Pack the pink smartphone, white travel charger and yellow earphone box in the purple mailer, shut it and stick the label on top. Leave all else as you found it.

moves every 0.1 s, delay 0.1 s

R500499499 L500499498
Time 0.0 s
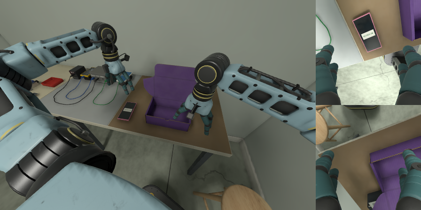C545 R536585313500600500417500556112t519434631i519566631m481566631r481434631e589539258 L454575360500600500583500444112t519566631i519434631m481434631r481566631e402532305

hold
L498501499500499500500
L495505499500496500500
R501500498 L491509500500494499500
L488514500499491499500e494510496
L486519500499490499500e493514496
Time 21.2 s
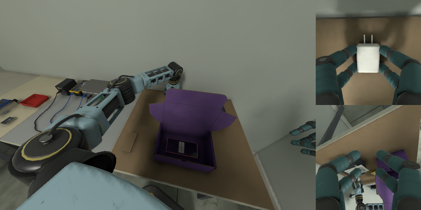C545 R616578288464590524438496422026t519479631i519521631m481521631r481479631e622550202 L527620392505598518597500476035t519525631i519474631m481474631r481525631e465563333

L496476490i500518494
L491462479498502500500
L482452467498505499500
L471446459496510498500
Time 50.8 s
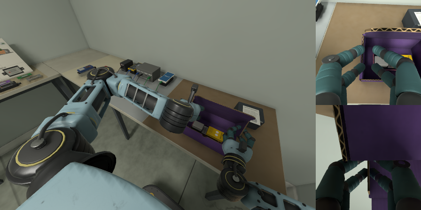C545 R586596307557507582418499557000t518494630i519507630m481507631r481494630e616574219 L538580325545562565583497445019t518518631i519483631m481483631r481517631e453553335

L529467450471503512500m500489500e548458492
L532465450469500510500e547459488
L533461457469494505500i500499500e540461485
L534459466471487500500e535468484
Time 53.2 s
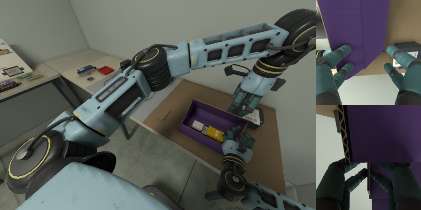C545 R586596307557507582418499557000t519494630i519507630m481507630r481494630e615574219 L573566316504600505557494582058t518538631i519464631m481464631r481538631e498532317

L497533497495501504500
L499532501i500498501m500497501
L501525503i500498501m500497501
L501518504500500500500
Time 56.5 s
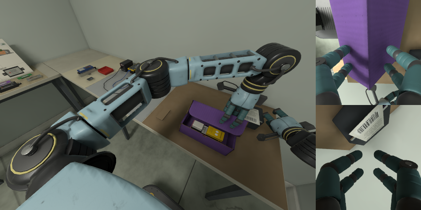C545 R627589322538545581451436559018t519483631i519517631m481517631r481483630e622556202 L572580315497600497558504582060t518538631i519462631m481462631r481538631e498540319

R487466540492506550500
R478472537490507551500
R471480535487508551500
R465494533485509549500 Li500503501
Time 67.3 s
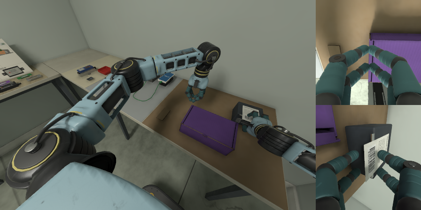C545 R618606327543553573527415546029t519477631i519523631m481522631r481478631e619556218 L548590354500600500584500446000t518506631i519494632m481496631r481508631e475546331

Rt500505500i500496500m500496500r500505500
Rt500505500i500496500m500496500r500504500 Lm500504498
Rt500505500i500496500m500496500r500505500 Li500505497
Rt500505500i500496500m500496500r500505500 Lt500497498
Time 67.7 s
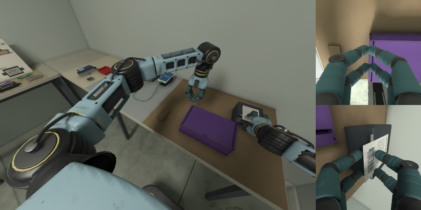C545 R618605328543553573527415546017t519484631i519518631m481518631r481485631e619556218 L548590354500600500584500446000t518506631i519494632m481496631r481508631e475546331

Rt500505500i500496500m500496500
Rt500505500i500496500m500496500r500505500 Lr500496498
Rt500505500i500496500m500496500r500505500 Lt500498499i500505498
Rt500505500i500496500m500496500r500505500
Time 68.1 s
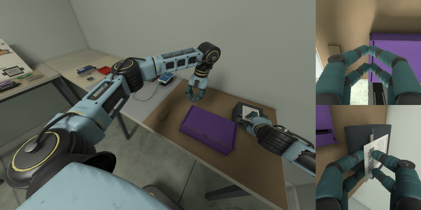C545 R618605328543553573527415546007t519490631i519513631m481513631r481489631e619556218 L548590354500600500584500446000t518506630i519494631m481496631r481508631e475546331

Rt500504500i500496500m500496500r500505500
Rt500501500i500501500m500501500r500502500 Li500504498
Rt500504498i500494498m500494498r500506497 Lr500496498
R500497500t500509495i500487494m500487494r500513493
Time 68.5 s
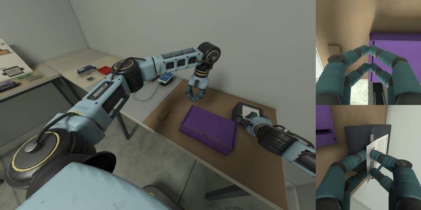C545 R618605328543553573527415545000t519494631i519511631m481510631r481494631e619556218 L548590354500600500584500446000t518506631i519494631m481496631r481509631e475546331

R501491502t500512494i500481491m500481491r500518490
R502483503t500511494r500517491 Lt500498499m500503498
R503473506r500515491
R502464505t500509495
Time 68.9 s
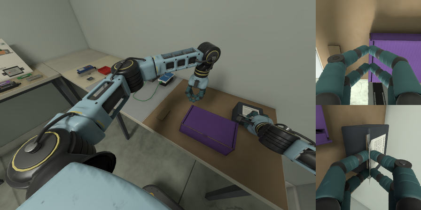C545 R618603328543553573527415546000t519496630i519509630m481509630r481497630e619555218 L548590354500600500584500446000t518506630i519493631m481496631r481509631e475546331

R500457500500499500500 Lr500497498
R494456492497496500500r500514492e502478491 Le501500499
R487459484492490500500e503475484
R479464479486483501500e502473482
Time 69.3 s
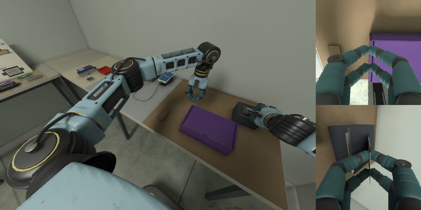C545 R618590329542554573527416546000t519497629i519508630m481508630r481497629e620550217 L548590354500600500584500446000t518506630i519494631m481496630r481509630e475545331

R474469476482474501500e502476478 Lt500498499
R470475475481468502500e501480479
R468480477482463503500
R466485479485461504500
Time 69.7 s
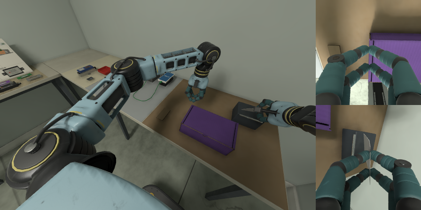C545 R611580322524567570513426566000t519497629i519508630m481508630r481497629e620542210 L548590354500600500584500446000t518507630i519494631m481496630r481509630e475545331

R464489483489459506500
R463495487494458507500
R461500492498457509500 Li500503498
R460504498503458510500
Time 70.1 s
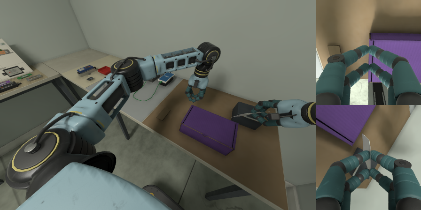C545 R599577315490577563484436575000t519497629i519508630m481508630r481497629e621541206 L548590354500600500584500446000t518507630i519494631m481496630r481509630e475545331

R460507504508460511500
R460510509512463512500
R463512512515467513500e497529523
R466512513516473512500e496528521
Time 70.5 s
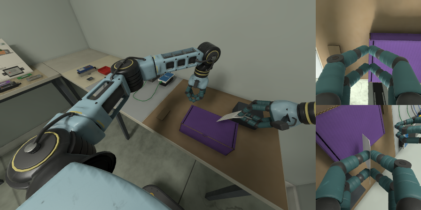C545 R585578316454570554460429558000t519497629i519508630m481508630r481497629e621547210 L548590354500600500584500446000t518506630i519493630m481496630r481509630e475545331

R472512512515479510500e495525520
R478512509513484508500
R485511506509490506500
R491509503505494503500
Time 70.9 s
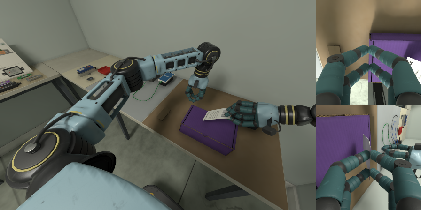C545 R575582320432554548457416533000t519497629i519508630m481508630r481497629e620556216 L548590354500600500584500446000t518506630i519493630m481496630r481509630e475545331

hold
R497502499501499500500
R498500499
hold
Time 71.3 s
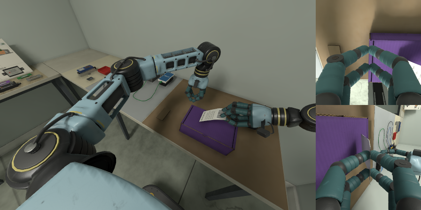C545 R572584321427550547458414527000t519497629i519508630m481508630r481497629e619559218 L548590354500600500584500446000t518506630i519493630m481496630r481509630e475545331

hold
R500506499 L501501493
R500513499 L503502484
R500521498 L507504471
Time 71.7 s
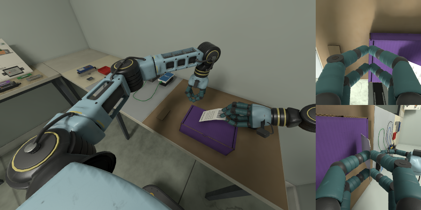C545 R572585321427550547458413527000t519497629i519508630m481508630r481497629e619559218 L548590353500600500584500446000t518506630i519493630m481496630r481509630e475545331

R501525498 L509505461
R501525498 L511508456500501500500
R501522498t500508497i500483491m500483491r500513493 L512510456
R501516498 L513516462
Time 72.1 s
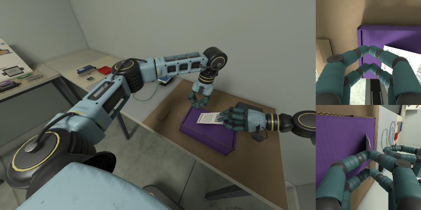C545 R573592320427550547458413527000t519497629i519508630m481508630r481497629e618563218 L551592343500600501584501446000t518506630i519493630m481496630r481509630e476546331

R500510499 L513520469
L510524480
L507524488
L503519495
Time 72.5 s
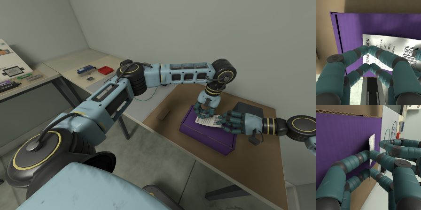C545 R573597320427550547458413527000t519497630i519508630m481508630r481497629e618565218 L556598332499600501584501446000t518506630i519493630m481496630r481509630e479549330

R499499499 L501514498
hold
Lt500496498i500508497m500507497r500493497
L499503500t500489495i500517492m500516492r500484492
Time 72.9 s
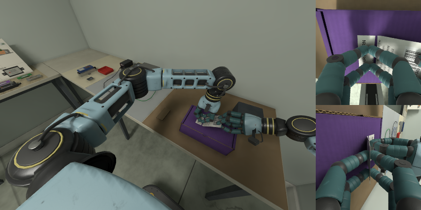C545 R573597320427550547458413527000t519497630i519508630m481508630r481497629e618565218 L557603330500600501584500446000t518506630i519493630m481496630r481509630e480551330

Lt500485492i500524487m500522487r500477488
Lt500485493
Lt500485493
Rt500501500i500503499m500503499r500499500 Li500523487
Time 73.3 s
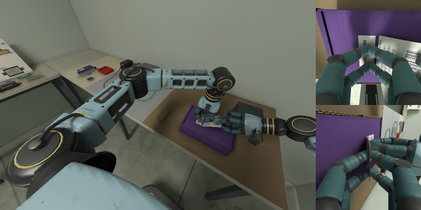C545 R573597320428550547458414527000t519497630i519508630m481508630r481497629e618565218 L557603331500600501584501446000t518505630i519495630m481497630r481508630e480551330

Rt500501500r500499500 Li500524487m500521487
Rt500501500r500501500 Lt500485493
Rt500500499i500503500m500503500r500501500
Ri500503499m500503499 Lt500484492i500525486
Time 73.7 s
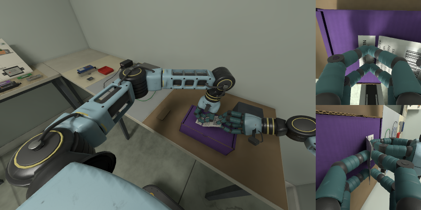C545 R573597320427550547458413527000t519496631i519511630m481511629r481496630e618565218 L557603331500600501584501446000t518505630i519494630m481497630r481507630e480551330

Ri500503500m500504500
Rt500501500i500504500m500504500 Li500525486
hold
hold
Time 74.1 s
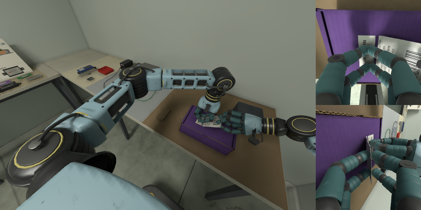C545 R573597320428550547458413527002t519496630i519514629m481514629r481497630e618565218 L557603331500600501584501446000t518504630i519494630m481497630r481507630e480551330

hold
R501500499i500505501m500505501
R502500498
R504499497i500505501m500505501
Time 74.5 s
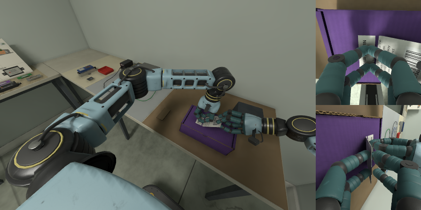C545 R573597320427550547458413527004t519496631i519517630m481516629r481496630e618565218 L557603331500600501584501446000t518504630i519495631m481497630r481507630e480551330

R504499497i500505500m500505500
R505499496i500504500m500505500
R505499496i500504500m500505500 L499503500499500500500
R505499495e501498498
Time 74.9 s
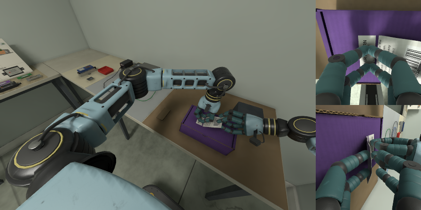C545 R574597319428550547458413527011t518495631i519523630m481522630r481495631e618565217 L557603331500600501584500446000t518505630i519495631m481497630r481507630e480551330

R504499496e501497498
R505499496e501498497
R506498495e501499497
R508498494i500503500m500503500e501500497
